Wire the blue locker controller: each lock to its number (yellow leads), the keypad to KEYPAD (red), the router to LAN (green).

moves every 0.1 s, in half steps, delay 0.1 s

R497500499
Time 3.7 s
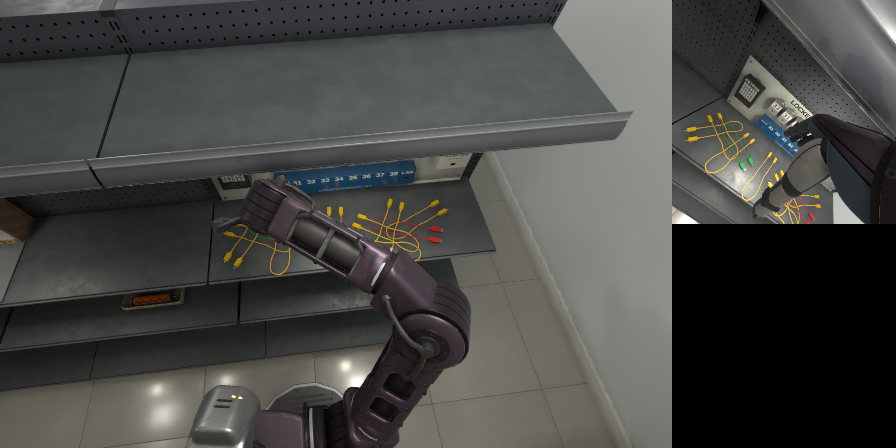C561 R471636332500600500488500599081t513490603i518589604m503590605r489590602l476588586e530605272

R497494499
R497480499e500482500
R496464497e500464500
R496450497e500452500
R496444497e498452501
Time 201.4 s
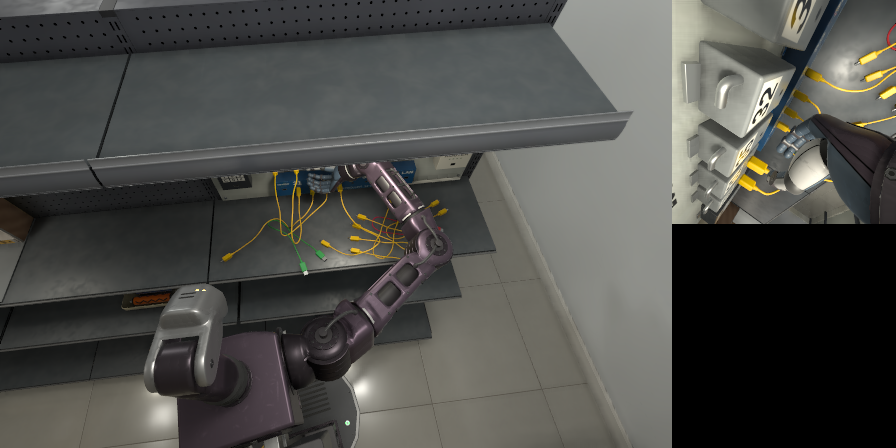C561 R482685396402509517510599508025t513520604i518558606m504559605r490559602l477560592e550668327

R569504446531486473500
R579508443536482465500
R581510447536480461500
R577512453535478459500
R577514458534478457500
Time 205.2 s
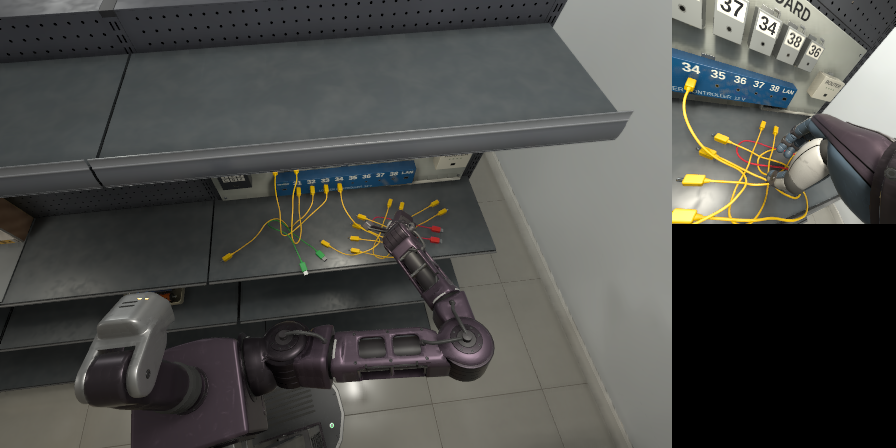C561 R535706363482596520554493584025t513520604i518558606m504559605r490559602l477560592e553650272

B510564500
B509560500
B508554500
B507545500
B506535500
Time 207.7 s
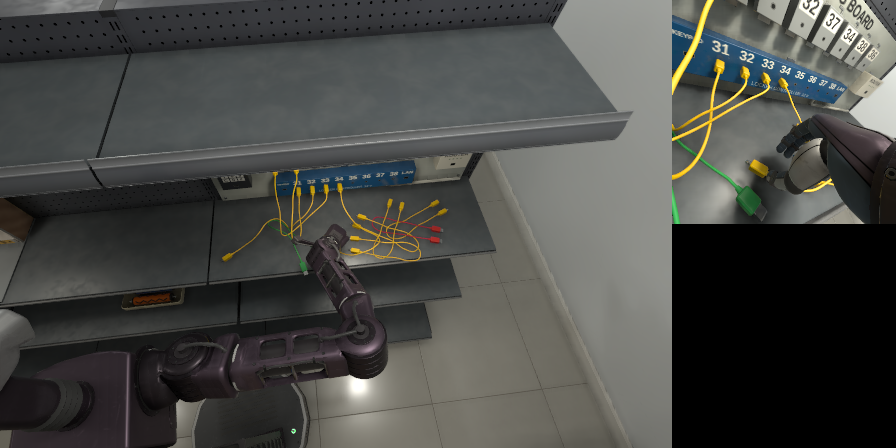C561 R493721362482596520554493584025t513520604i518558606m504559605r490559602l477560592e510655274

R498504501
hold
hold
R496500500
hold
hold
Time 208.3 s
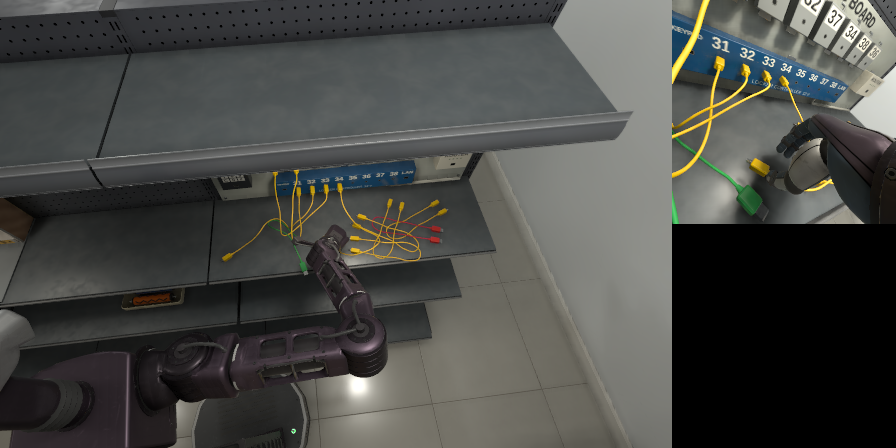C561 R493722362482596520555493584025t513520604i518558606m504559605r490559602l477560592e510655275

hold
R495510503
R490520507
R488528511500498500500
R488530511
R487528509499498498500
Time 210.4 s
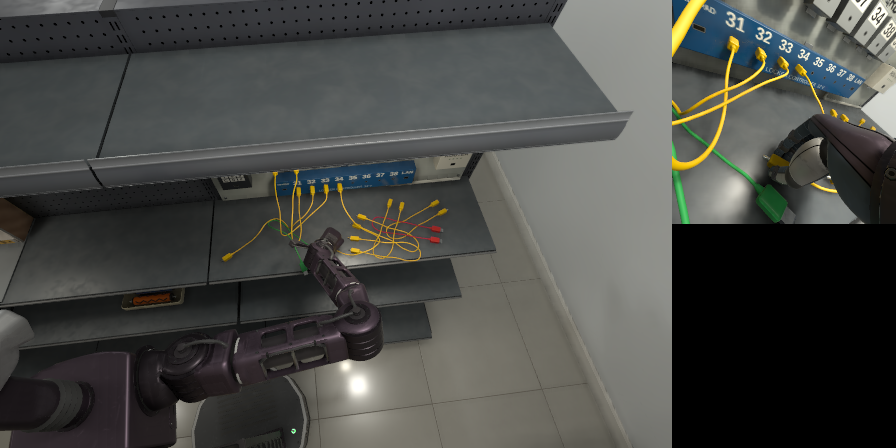C561 R490732365482597519553493585012t513526605i518549606m503550606r490549602l477550592e509659282

Rt501509498i500493498m500499499r500494500l500495500
Rt501518495i499490498m500499499r500496501
Rt502522492i499488496m500497498r500499501
Rt502520493i499487495m500495498r500497499l500499500
Rr500496498l500499500
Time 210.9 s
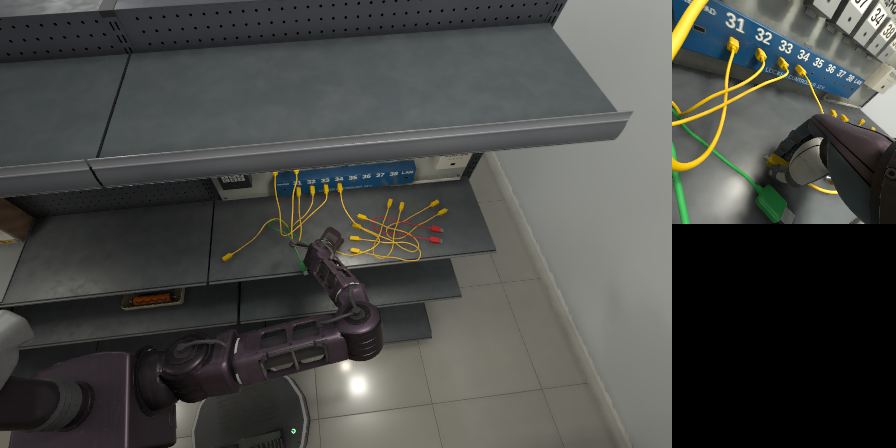C561 R490732365482597519553493585009t513528605i518549606m503550605r490545603l477545592e509659282

hold
Rt501520493i499486495r501497499l500499500
hold
hold
hold
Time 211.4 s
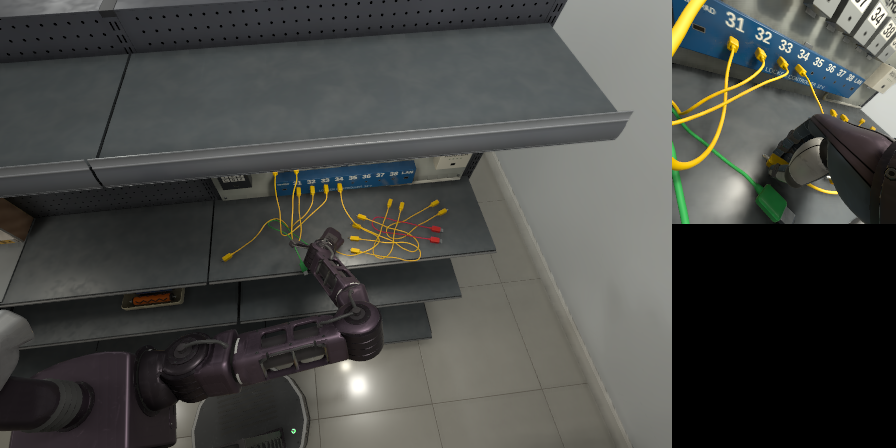C561 R490732365482597519553493585009t514527605i519548606m503549605r490544602l477543592e509659282

R497492499
R498478496
R498458496
R499440494
R503418492
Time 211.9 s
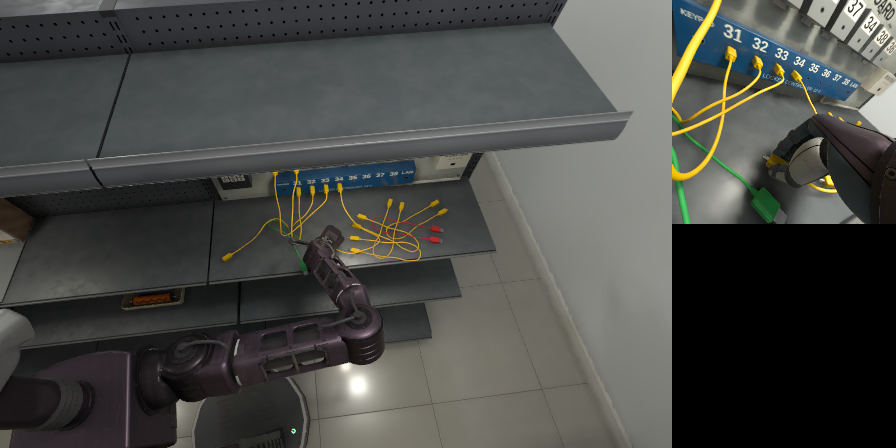C561 R490725364482597519553494585009t514527605i519548606m503549605r490544602l477543592e510657279

R506404490502500499500
R509412491505496497500e503486458
R509428491509494495500e502492461
R510438493509494495500e500488466
R510440493511492494500
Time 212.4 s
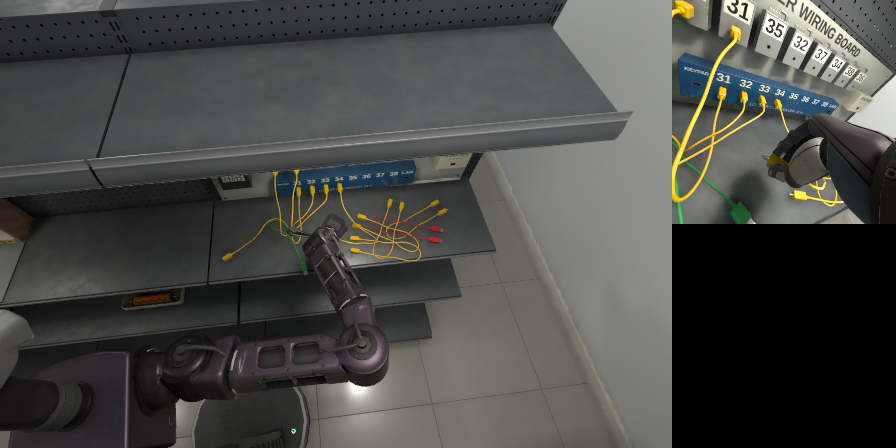C561 R493704362484596523550488586009t514527605i519548606m503549605r490544602l477543592e510652269

R509440491512490494500
R508440489517488493500
R508440489517488493500
R508438489519486493500
R507426483524478490500
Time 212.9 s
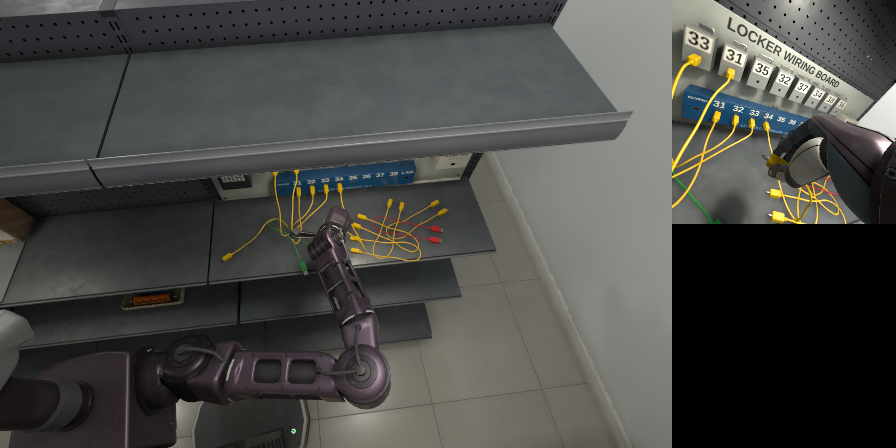C561 R496691360486593533542475588009t514527605i519548606m503549605r490544602l477543592e510649261

R503418476531470486500
R491424466532462488500e479468430
R475442461529458491500e476462440
R459468460524458494500e486504451
R444490462519458497500
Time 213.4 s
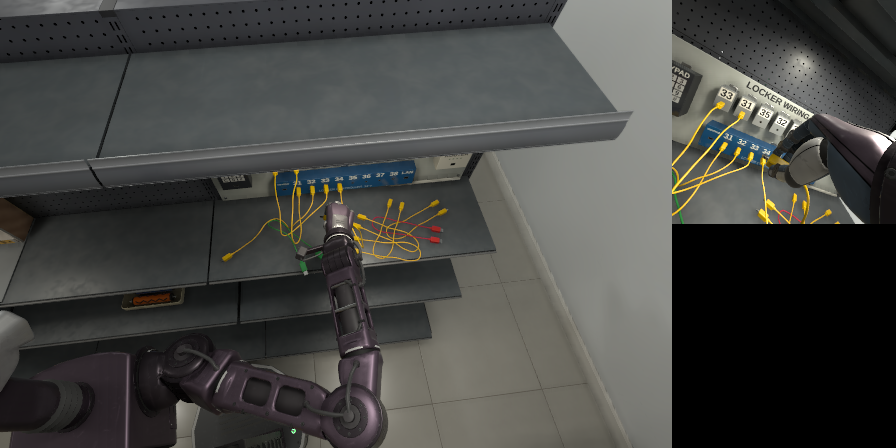C561 R493673352480584551509450586009t514527605i519548606m503549605r490544602l477543592e505643243

R424516463509456500500
R406534463501452502500
R398550469490452498500
R395560476482454496500
R400568486473456491500
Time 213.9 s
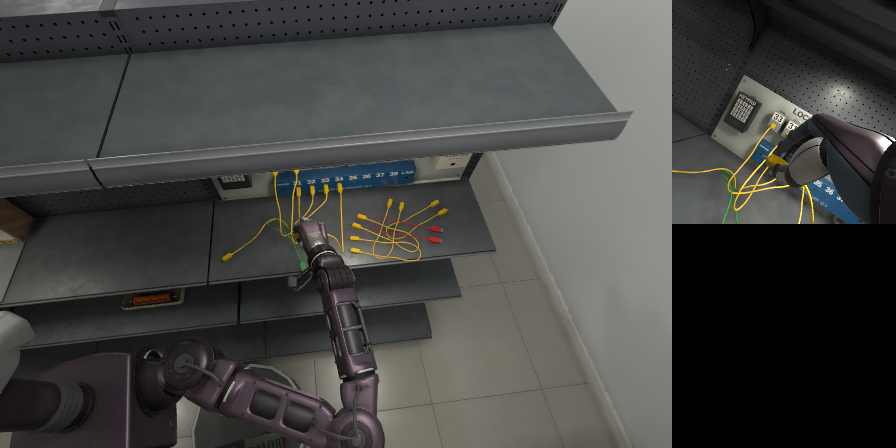C561 R474680343464583542480449583009t514527605i519548606m503549605r490544602l477543592e506660240

R409570498468460487500
R419574508467464484500
R427576515466466482500
R434580521467468481500
R442582523470470482500
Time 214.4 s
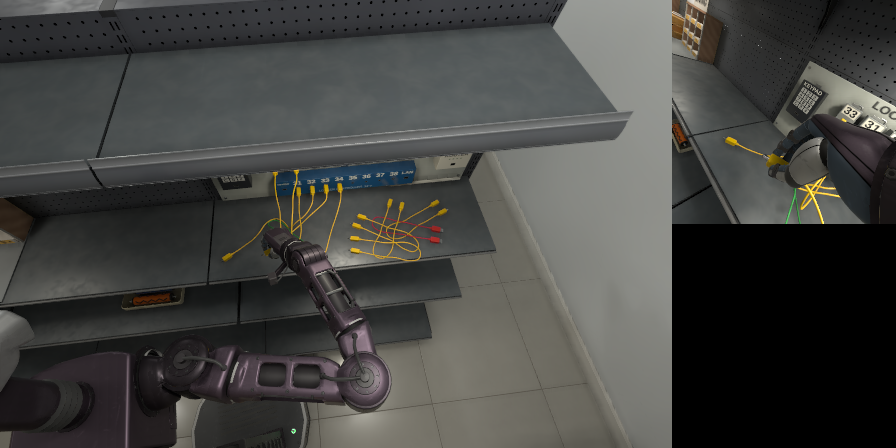C561 R452701343468595502445479581009t514527605i519548606m503549605r490544602l477543592e511657266

R452588520478472484500
R460592519485472488500
R472586515495474494500
R479576511499478498500
R488558506502484499500
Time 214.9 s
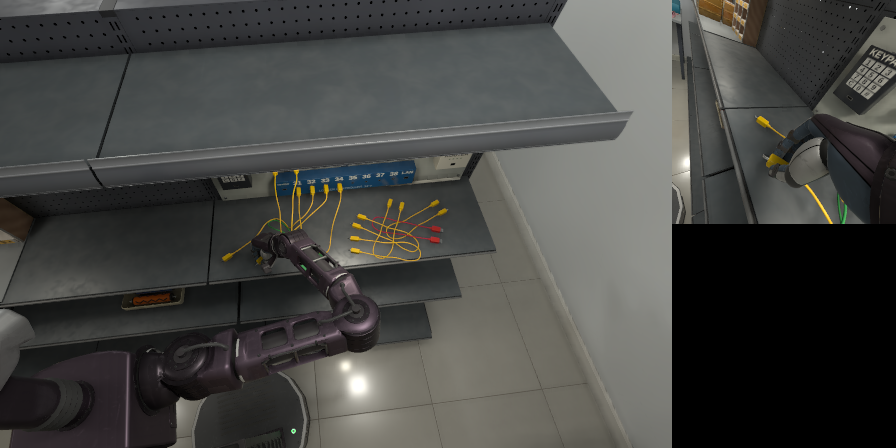C561 R444721347477596485427493568009t514527605i519548606m503549605r490544602l477543592e509661286

R490544503500488500500
R494530501500492500500
R496524500
R498518501
R497514499m501495498r500498499l500499500
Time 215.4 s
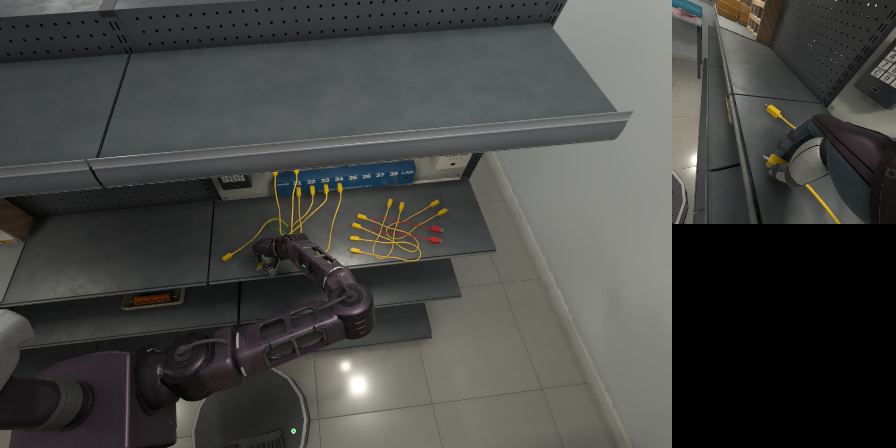C561 R442731347478596483422493562009t514527605i519548606m503549605r490544602l477543592e506664292

R499508498t501516494i498490496m501498499r500501499l500502500
Rt500505498i499500499m500504500r500505500l499507501
Rt499495499i500508499m500508500r499513500l499513500
Rt499493500i500509499m500509500r500512501l500514500
Rt499492500i499509499r500511500
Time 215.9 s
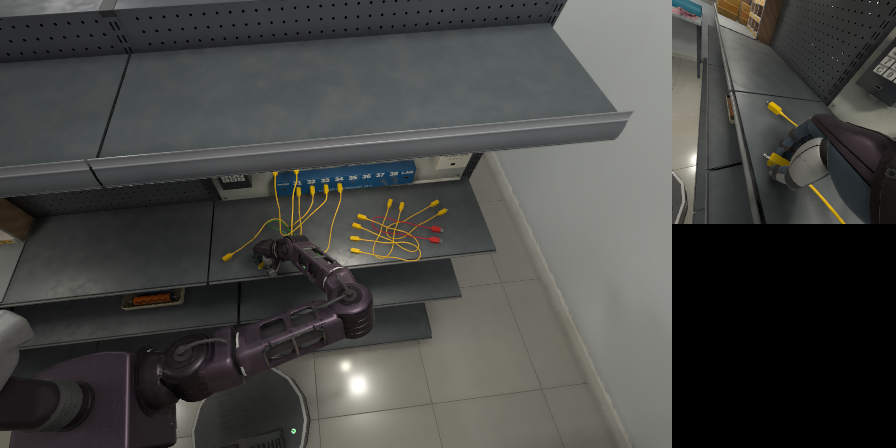C561 R443732347478596484422493562015t513526604i518553606m503554605r490551601l476552592e506664293

Rt500496500i499505500m500503500r500509501l501506500
R496500500i500501500r500508500
Ri500499500
Rr500503500
Rr500499501
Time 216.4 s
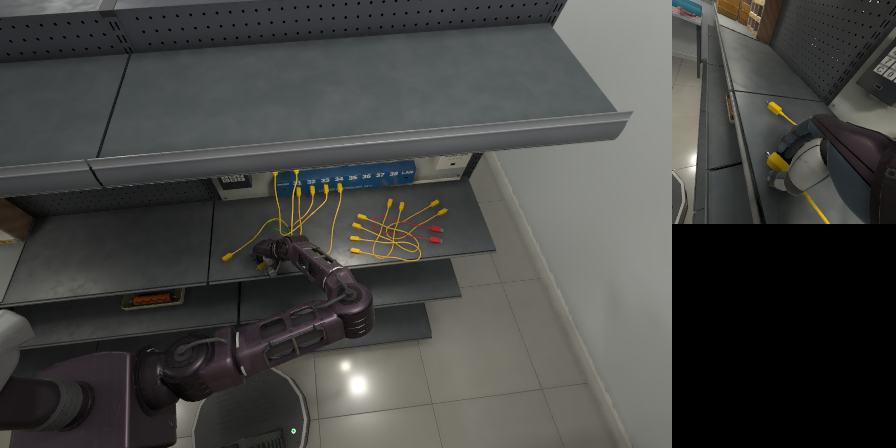C561 R443732347479596484422493563026t513520604i518558605m503559605r490563602l477560592e506664293

Rr500496501
Rt500499500r500498500
Rt500505500i500497500m500499500r500497500
Rt501511498i500495499m500497500
Rt501515496i500493498m500496499
Rt500497500i500502500m500501500r500498500
Rt499491502i500504501
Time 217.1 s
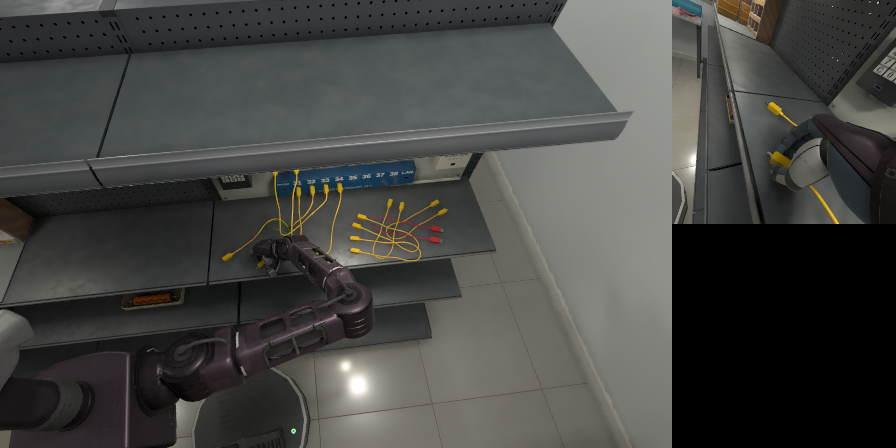C561 R442732347478596484422493562013t513529602i518554604m503556604r490560602l477560592e506664293

Rt499489502i500504501r499498500
Rt500495501r499498500
Rt500499500r499497500
R497498499t500501500i500499500
R499490498i500499500
R498476501t500501500
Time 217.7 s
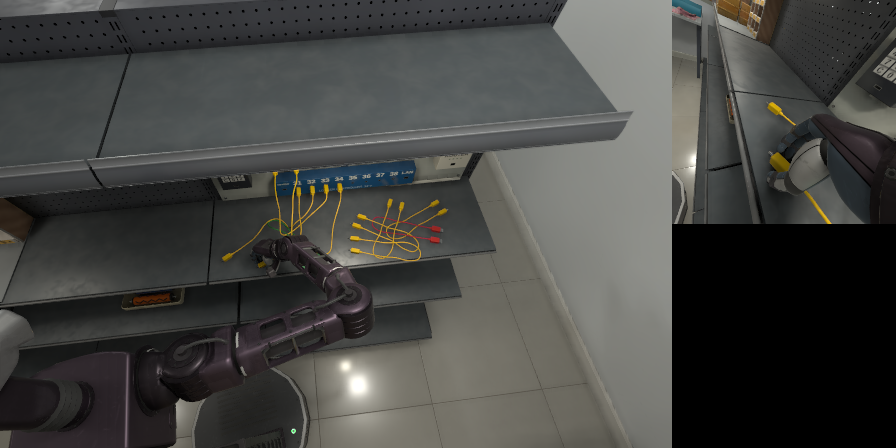C561 R442732347478596484422493562026t512520604i518559605m503558605r489558602l477560592e506664293

R497464499r501501500
R502458499500502500500
R516460496500508500500
R538464496502516499500r500501500
R564468494502528499500
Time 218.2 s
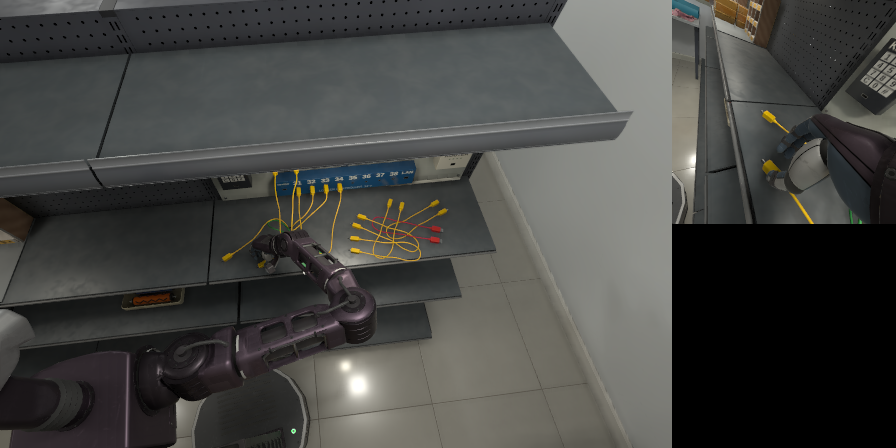C561 R445723347478596485425493565025t513520604i518558605m503558605r490558602l477560592e508661287

R584472497500538500500e517482424
R596478502500544500500e511488426
R598482510500546500500
R600486518502548499500
R598490523502546499500
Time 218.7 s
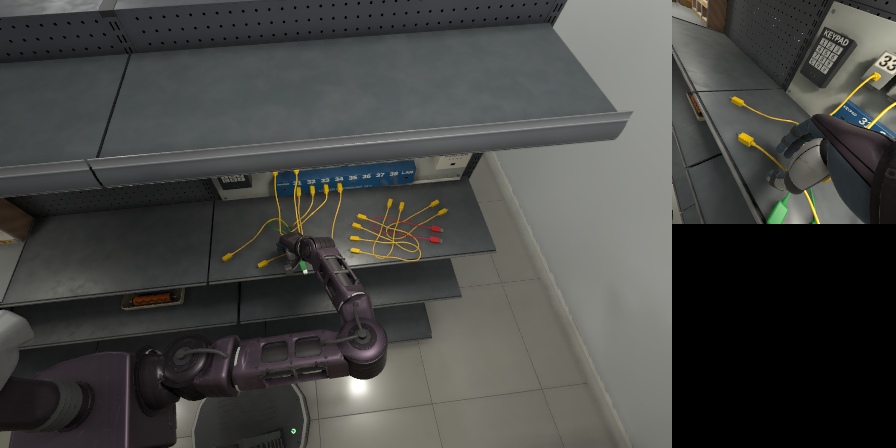C561 R465717348474596493448493585025t513520604i518558605m503558605r490559602l477560592e511658273

R596494529500546500500
R595496536500544500500
R594496541500544500500
R590498548500544500500
R586502552499544498500
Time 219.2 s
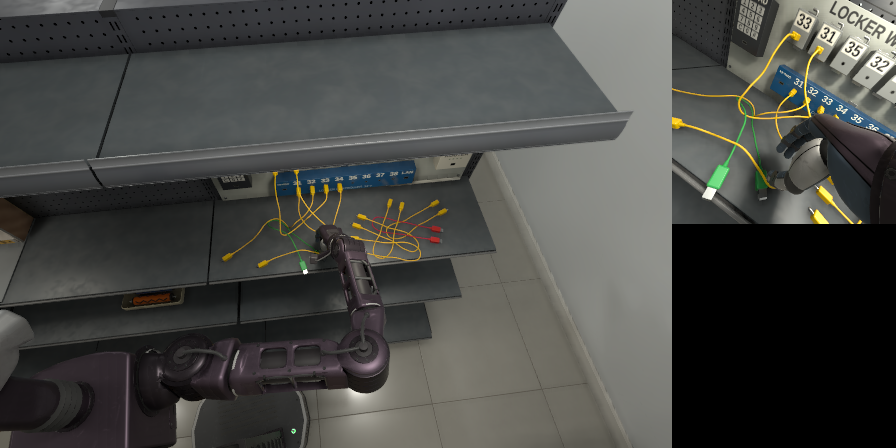C561 R492716357473596504489492599025t513520604i518558605m503558605r490559602l477560592e511656270

R582504559501544497500
R580508562499544498500
R576510569500542500500
R571514571499540498500
R562516571499538498500
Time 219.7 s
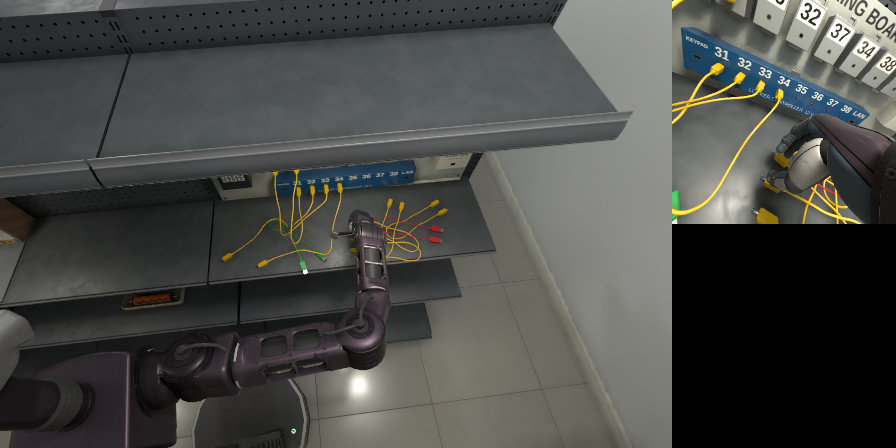C561 R514717373476596513526493596025t513520604i518558605m503558605r490559602l477560592e509658283

R544516558499530498500
R528514544501522497500
R516512530501514497500
R507508519
R501506511
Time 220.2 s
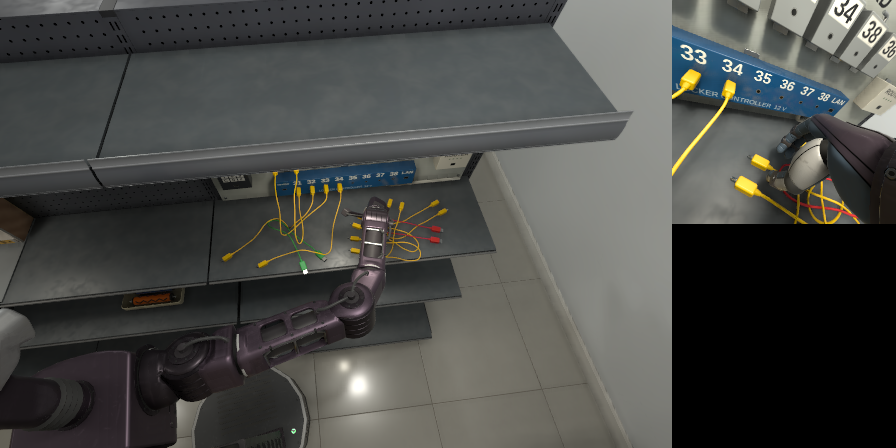C561 R524721385480596517545494589025t513520604i518558605m503558605r490559602l477560592e506663294

R498504505
R496504502
hold
hold
hold
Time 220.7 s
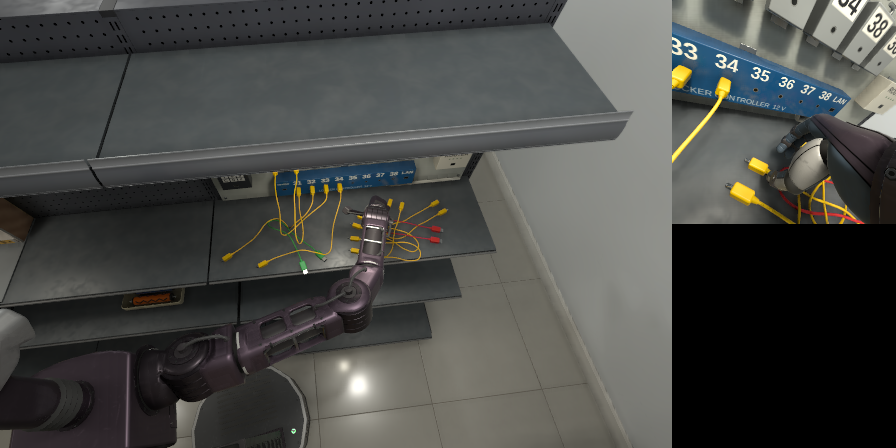C561 R524722386480596517545493589025t513520604i518558605m503558605r490559602l477560592e505664295

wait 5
R496498497
hold
hold
hold
R492510502
R485520506501498502500
R482526509501496502500
R484526508
R484526508500496500500
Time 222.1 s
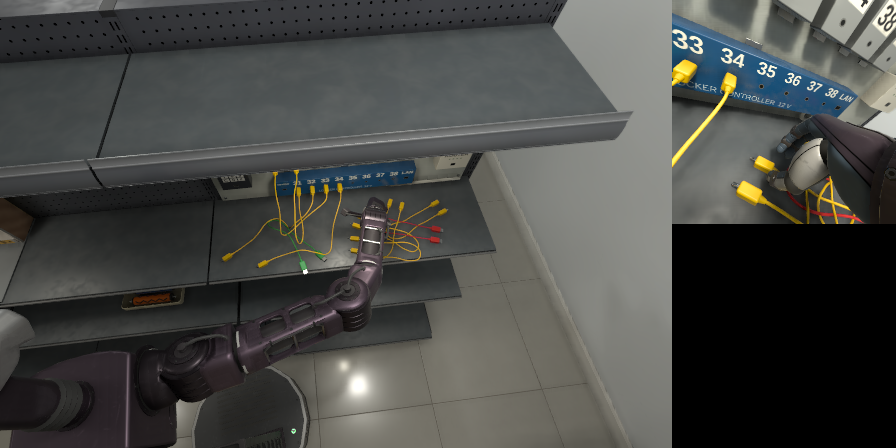C561 R523725387479596517544493589025t513520604i518558605m503558605r490559602l477560592e505665297

R487522505
R488518504
R490514503
R494510501
hold
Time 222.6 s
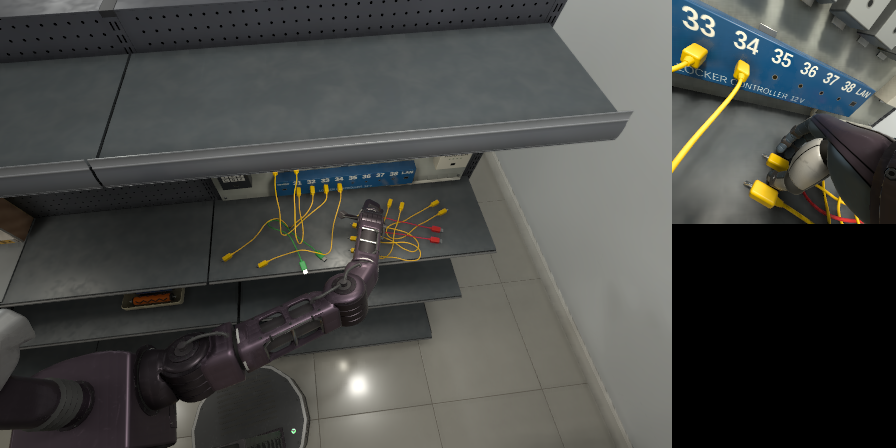C561 R520731389479596517543493590025t513520604i518558605m503558605r490559602l477560592e503667300

hold
Rt500505500i500495500m500496500r500495500l500495500
hold
Rt500505500i500495500m500496500r500495500l500495500
Rt500504500i500495500m500496500r500495500l500494500
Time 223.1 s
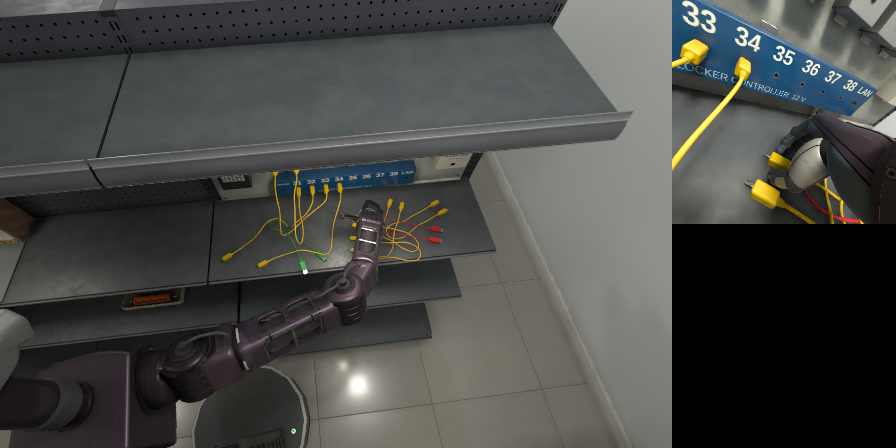C561 R520732389479596517543493590017t513524604i518554605m503555605r490555602l477556592e503668300

Rt500504500i500495500m500496500r500495500l500494500
Rt500504500i500494500m500496500r500495500l500494499
Rt500499500i500499500m500496501r500495500l500494499
Rm500495500r500495500l500494500
Rt501508498i500494498m500499499r500495500l500497500
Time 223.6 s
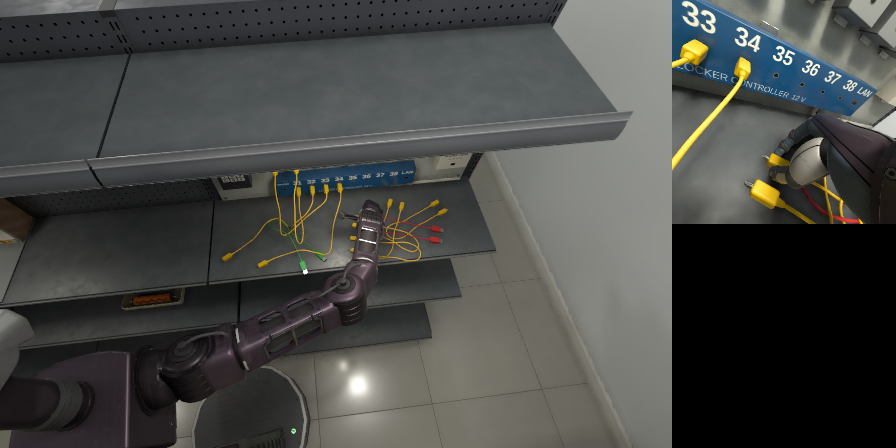C561 R520732389479596517543493590012t513526605i518550606m503551606r490549602l477548592e503668300

Rt501517495i499491497m500499498r500497500
Rt502522492i499489496m500498498r499500501
Ri499489496m500496498r500499500
Rt502519493i499488496
Rr500497499
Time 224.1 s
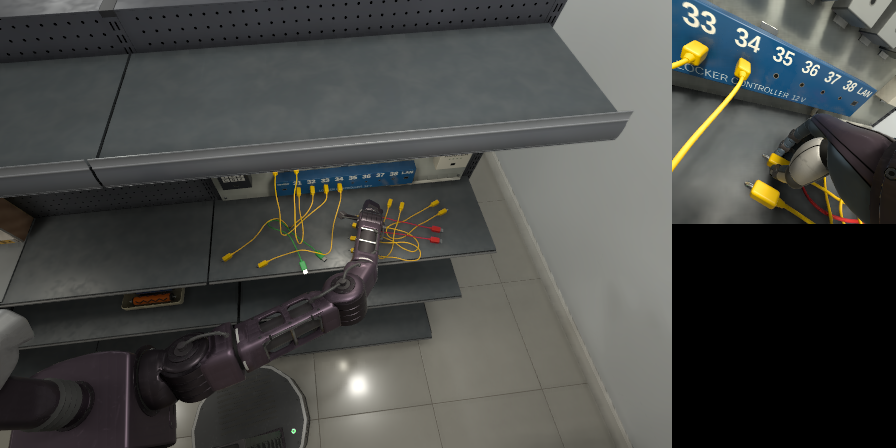C561 R520732389479596517543493590009t513528604i517550606m503550605r489546603l477545592e503668300

hold
hold
hold
hold
R497498499t502521492i500486495m501495498r501497499l500499500
R497492499
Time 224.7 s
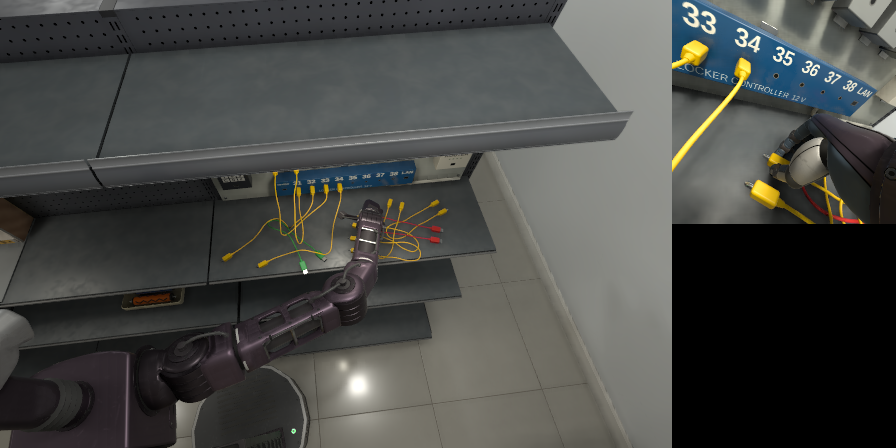C561 R520732389479596517543493590009t513528604i517550606m503550605r489545602l477545592e503668300

R496480500
R495470498t501516495i500488496m500496499r500498499
R494464497
R492464497
R492470497
